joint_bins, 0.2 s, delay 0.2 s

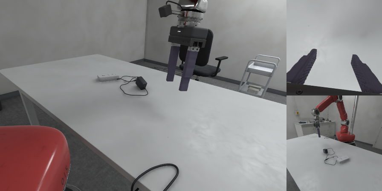R joints -37 28 96 -1 60 28, 467 327 131, -7 -6 -100, -16 99 -5, 80. Camera 287 -115 311, 14 88 -45, 99 -13 6

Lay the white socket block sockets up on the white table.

110 134 120 127 132 140 160
